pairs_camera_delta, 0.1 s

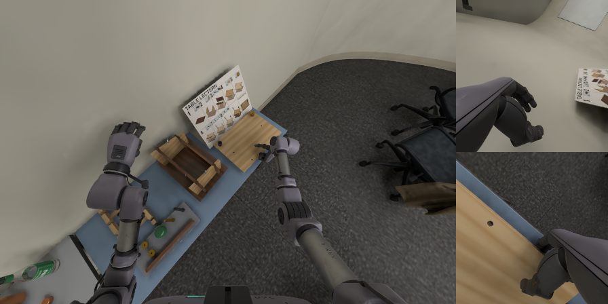R 175 -15 904, -75 -26 60, 27 71 65, 40, tips 15 20 124, 23 74 125, 5 74 125, -11 40 66, -27 38 59. L -316 -59 546, -17 -46 87, -30 87 40, 36, tips 15 -22 124, 23 -72 125, 5 -72 125, -13 -72 122, -34 -73 109. Base. Head 0 67. Camera 865, 0 -39 -92

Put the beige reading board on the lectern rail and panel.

R: position x=-1 y=+0 z=-1 rotation rx=+1.8 ry=+0.4 rz=+0.4 grip=+1 thumb thumb_x=+0 thumb_y=+0 thumb_z=+0 index index_x=+0 index_y=-1 index_z=+0 middle middle_x=+0 middle_y=+0 middle_z=+0 ring ring_x=+0 ring_y=+0 ring_z=+0 little little_x=+0 little_y=+1 little_z=+0 | L: position x=+0 y=+0 z=+0 grip=+1 thumb thumb_x=+0 thumb_y=+0 thumb_z=+0 index index_x=+0 index_y=+0 index_z=+0 middle middle_x=+0 middle_y=+0 middle_z=+0 ring ring_x=+0 ring_y=+0 ring_z=+0 little little_x=+0 little_y=+0 little_z=+0 | base forward=+0 left=+0 turn_left=+0.0 | head pan=+0.1 tilt=+0.0
